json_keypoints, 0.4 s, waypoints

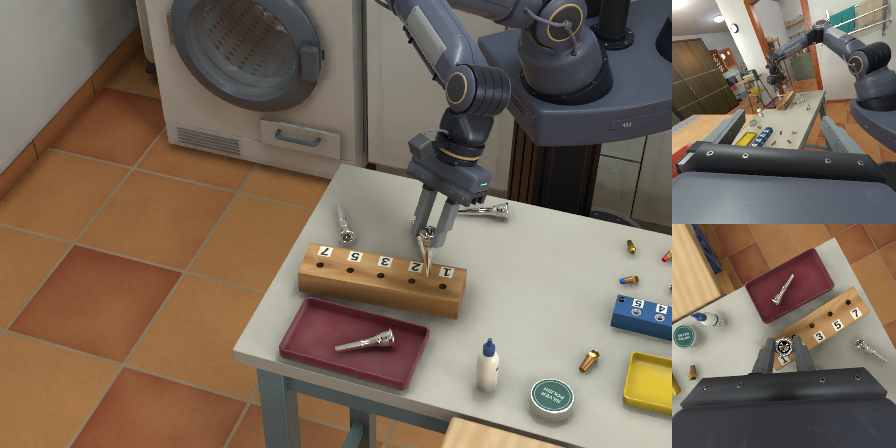R 431 -576 145, 19 -38 -90, -89 -45 0, 26. L 469 92 286, -18 -98 -7, -89 20 -40, 110. Camera 1511 -1075 1252, -70 23 -68, 34 94 -3
{"right": {"points": [408.9, -530.3, 253.3, 452.1, -565.8, 144.7, 410.9, -586.4, 144.8]}, "left": {"points": [490.6, 210.1, 294.4, 410.5, 105.2, 259.7, 526.6, 79.7, 312.3]}}

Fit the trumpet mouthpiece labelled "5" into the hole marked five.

{"right": {"points": [360.0, -604.3, 251.6, 387.4, -647.8, 142.7, 368.8, -655.1, 142.8]}, "left": {"points": [490.7, 209.8, 294.3, 410.7, 104.8, 259.5, 526.7, 79.4, 312.3]}}
